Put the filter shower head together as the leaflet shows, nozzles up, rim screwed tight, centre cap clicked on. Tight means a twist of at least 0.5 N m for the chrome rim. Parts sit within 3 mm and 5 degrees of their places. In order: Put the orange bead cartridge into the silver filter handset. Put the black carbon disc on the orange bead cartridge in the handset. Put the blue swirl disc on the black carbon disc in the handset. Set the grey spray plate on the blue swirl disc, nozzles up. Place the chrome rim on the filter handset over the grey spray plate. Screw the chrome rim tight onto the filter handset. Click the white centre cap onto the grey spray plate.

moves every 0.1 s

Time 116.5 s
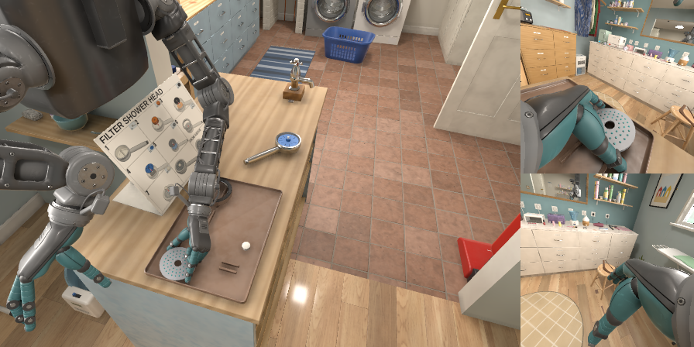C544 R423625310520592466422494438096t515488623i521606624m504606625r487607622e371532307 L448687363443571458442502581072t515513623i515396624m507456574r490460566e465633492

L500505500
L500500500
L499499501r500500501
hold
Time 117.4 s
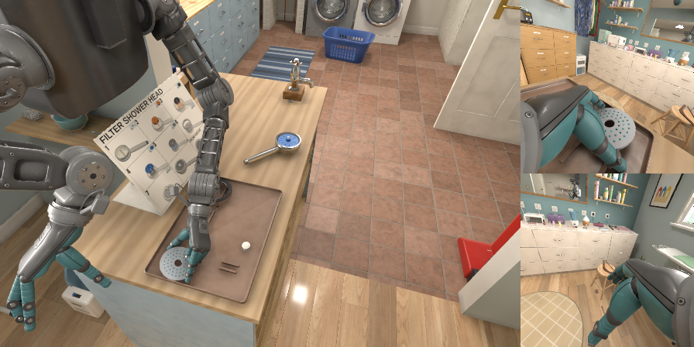C544 R423625310520592466422494438096t515488623i521606624m504606625r487607622e371532307 L448687363444571458442502581072t515512623i515396624m507456574r490460566e465633492

L500495501
L502489502r500501500
L507483504
L512481507
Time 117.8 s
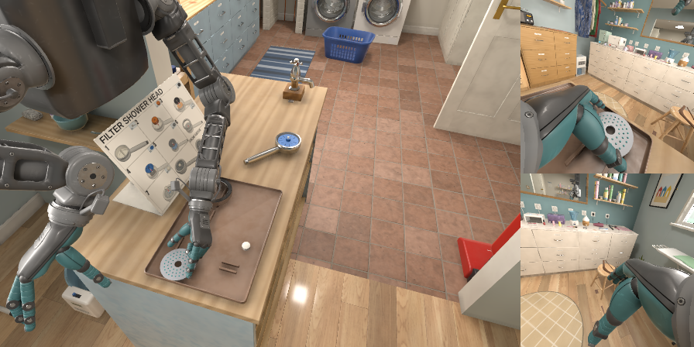C544 R423625310520592466422494438096t515488623i521606624m504606625r487607622e371532307 L449683364444571458442502581072t515512623i515396624m507456574r490460566e466632494

L512485508r500499500
L509492506r500499500
L504497503
L501499501
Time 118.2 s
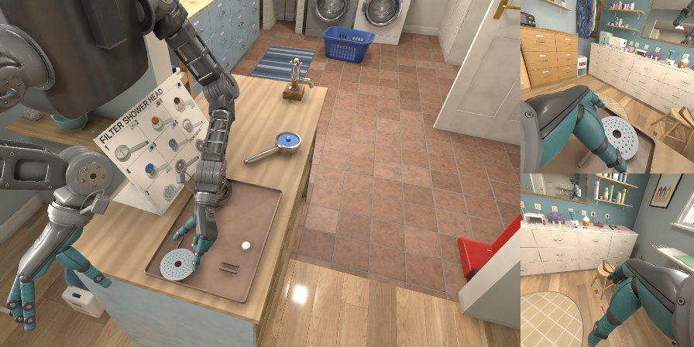C544 R423625310520592466422494438096t515488623i521606624m504606625r487607622e371532307 L453679367443571458442502581072t515512623i515396624m507456574r490460566e470631497

hold
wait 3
L499501499
L498502498
L497503497
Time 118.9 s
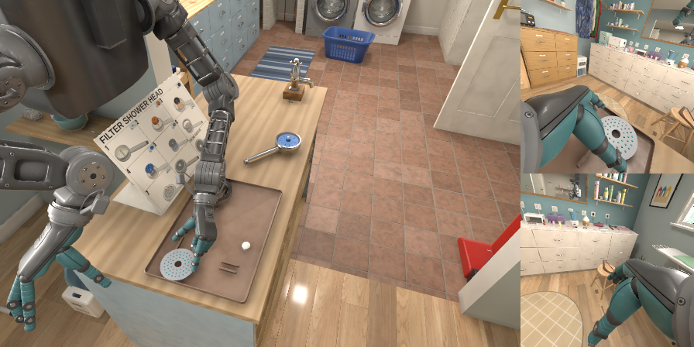C544 R423625310520592466422494438096t515488623i521606624m504606625r487607622e371532307 L452679366443571458442502581072t515512623i515396624m507456574r490460566e469631496

L496503497
L496503497
L496503497
L497503497
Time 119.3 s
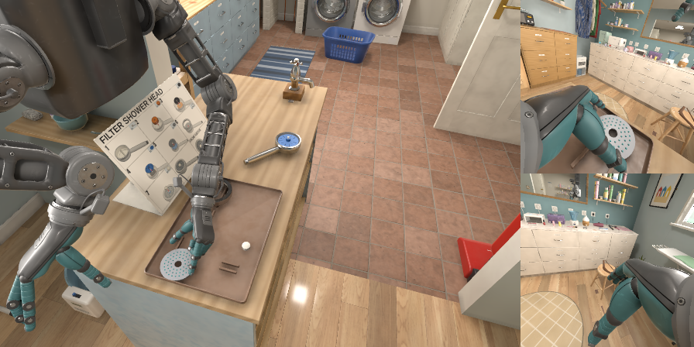C544 R423625310520592466422494438096t515488623i521606624m504606625r487607622e371532307 L450680365443571458442502581072t515512623i515396624m507456574r490460566e468632495

L496503497
L496503497
L496503497
L497504498
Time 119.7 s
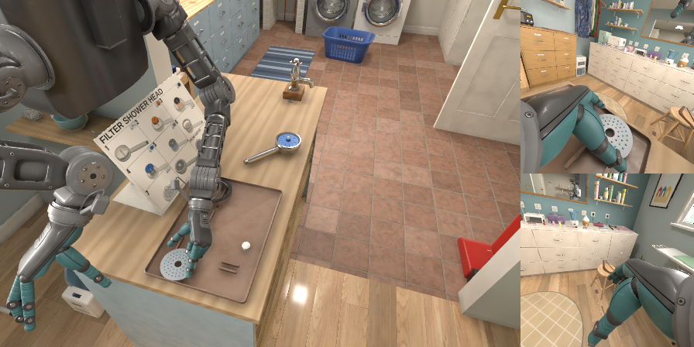C544 R423625310520592466422494438096t515488623i521606624m504606625r487607622e371532307 L449682363443571458442502581072t515512623i515396624m507456574r490460566e466632493

L497505498
L498505499500500501500
L498505499
L499505499
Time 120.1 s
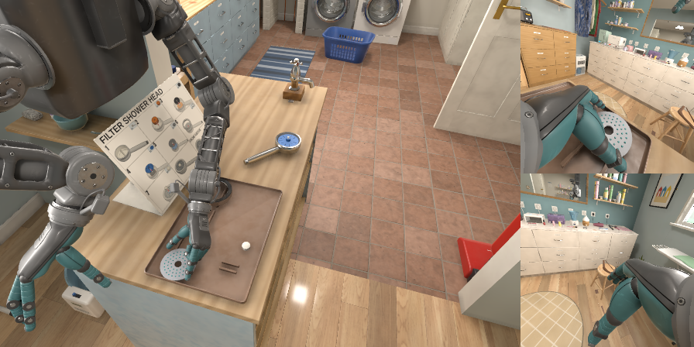C544 R423625310520592466422494438096t515488623i521606624m504606625r487607622e371532307 L448684363443570458442502581072t515512623i515396624m507456574r490460566e466633492

L499505499
L500505500
L500506500
L500505500
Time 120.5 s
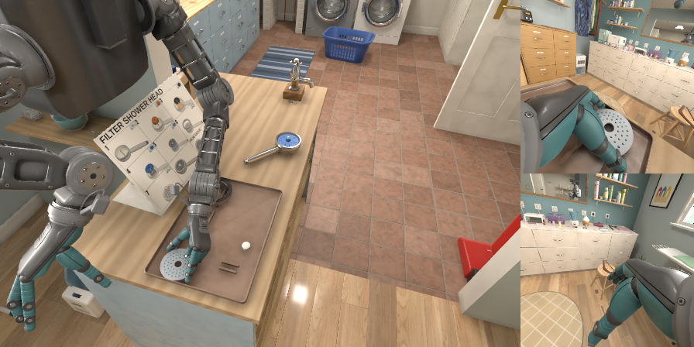C544 R423625310520592466422494438096t515488623i521606624m504606625r487607622e371532307 L448686363443570458442502581072t515512623i515396624m507456574r490460566e465633492

hold
hold
hold
hold
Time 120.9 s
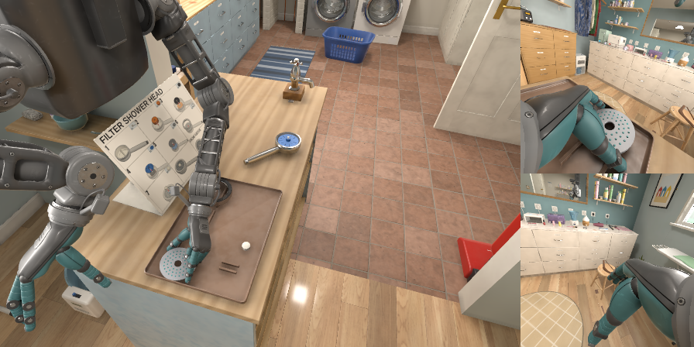C544 R423625310520592466422494438096t515488623i521606624m504606625r487607622e371532307 L448686363443570458442502581072t515512623i515396624m507456574r490460566e465633491

hold
Lt500490501i500505501
hold
Lt500495501i500505501
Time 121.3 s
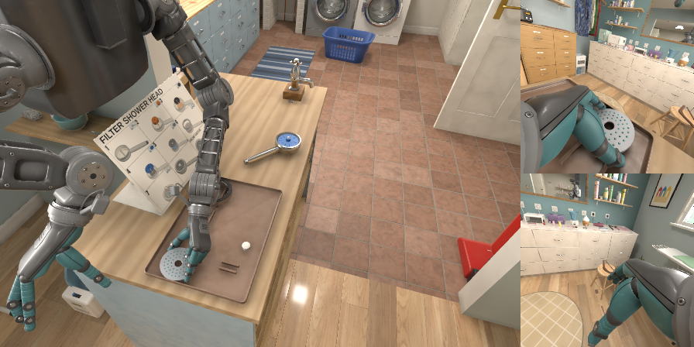C544 R423625310520592466422494438096t515488623i521606624m504606625r487607622e371532307 L448686363443570458442502581063t515506623i515400625m507456574r490460566e465633492

Lt500495502i500502501m500500499r500500499
Lt500490502i500506501m500500497r500500497
Li500505501
Li500507502m500500497r500500497
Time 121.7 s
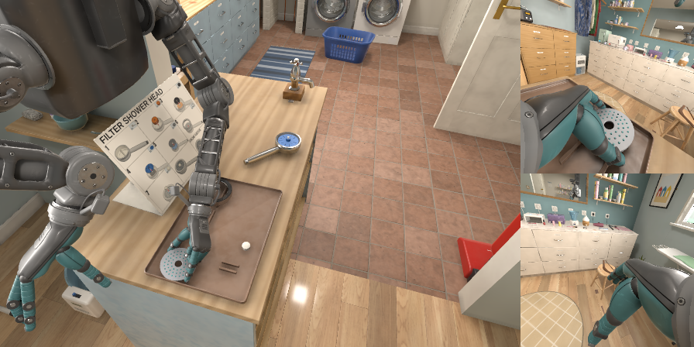C544 R423625310520592466422494438096t515488623i521606624m504606625r487607622e371532307 L448686363443570458442502581063t515506624i515399625m507456572r490459564e465633492

Lt500492501m500500497r500500497
hold
Lm500500497r500500497
hold
Lt500492502m500500497r500499497
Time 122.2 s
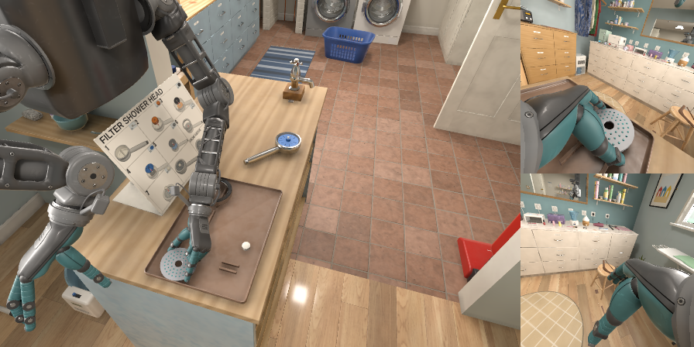C544 R423625310520592466422494438096t515488623i521606624m504606625r487607622e371532307 L448686363443570458442502581063t515506624i515399625m507456568r490459560e465633492

hold
Lm500500497
L499501499
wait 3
L500490501
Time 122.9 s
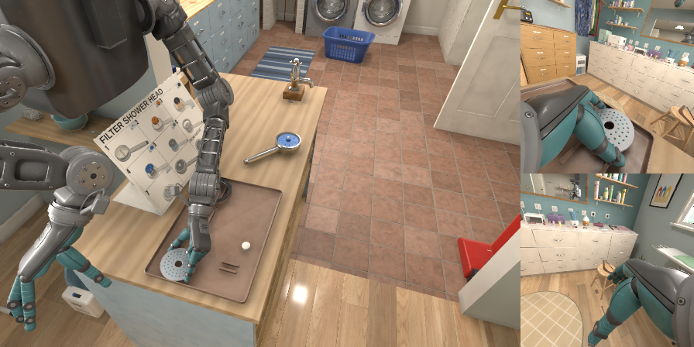C544 R423625310520592466422494438096t515488623i521606624m504606625r487607622e371532307 L448686363443570457442502581064t515507624i515399625m507456564r490458558e465633491

L503479504
L513474516t500493501i500504501r500499499
L523476530500500499500t500497500e521487532
L529485538t500502498i500496498m500501510r500502509e523483537
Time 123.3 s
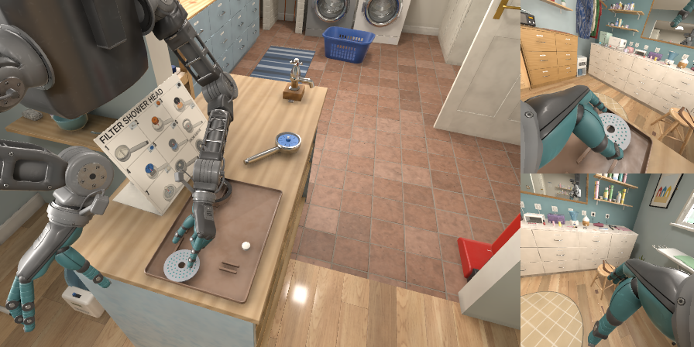C544 R423625309520592466422494438096t515488623i521606624m504606625r487607622e371531307 L451678367443570457442502581052t515498626i515406627m507456564r490458557e470630500

L519495525t500502498i500497498r500502509e515488523
L506499508500500500500t500500499i500497498e506495508
Lt500495500
L500500499t500493500i500496498
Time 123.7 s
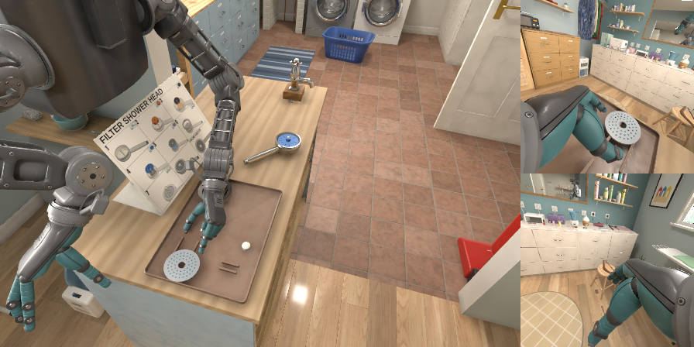C544 R423625310520592466422494438096t515488623i521606624m504606625r487607622e371532307 L458675376444571457442502581051t516498624i515407627m507457574r490460566e474627506

Li500496498
L500500500t500495500i500491498
Lt500495500
Lt500495500
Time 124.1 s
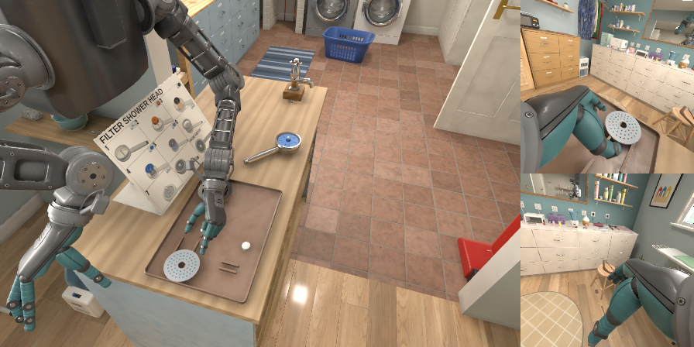C544 R423625310520592466422494438096t515488623i521606624m504606625r487607622e371532307 L458675376444571458442502581046t516490624i515401626m507457574r490460566e474627506

Lt500496500
Lt500497500
Lt500497500
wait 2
Lt500498500
hold
Lt499500500i500502501
Li500501500
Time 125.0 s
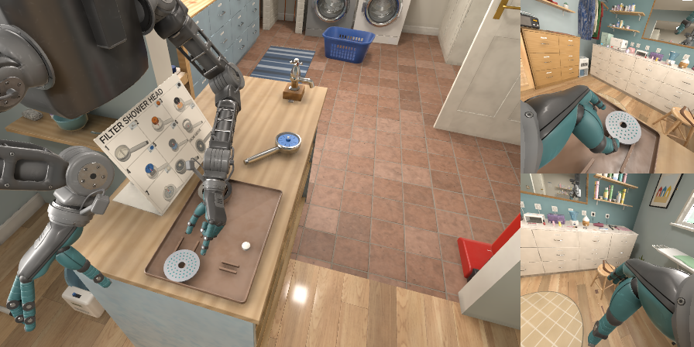C544 R423625310520592466422494438096t515488623i521606624m504606625r487607622e371532307 L458676376444571458442502581040t515484624i515399625m507457574r490460566e474627506

Lt500499500i500503500
Li500504500
Li500505500
Lt500499500i500504500
Lt500499500i500504500
Lt500504500i500504500
Li500504500
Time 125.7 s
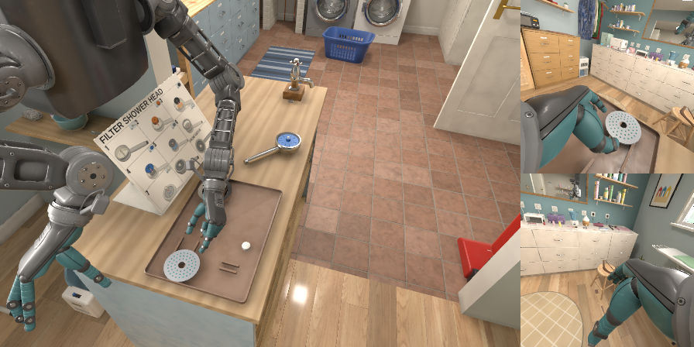C544 R423625310520592466422494438096t515488623i521606624m504606625r487607622e371532307 L458675376444571458442502581035t515483624i515408626m507457574r490460566e474627506

Lt500503500i500504500
Lt500502500i500504500
Li500504500
Li500504500
Lt500501500i500504500
Li500504500
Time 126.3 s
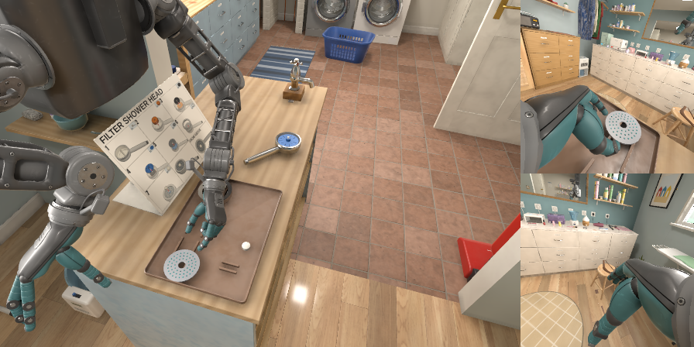C544 R423625310520592466422494438096t515488623i521606624m504606625r487607622e371532307 L458675376444571458442502581035t515487624i516418626m507457574r490460566e474627506

Lt500501500i500504500
Li500504500
Li500505500
Li500505500
Li500505500
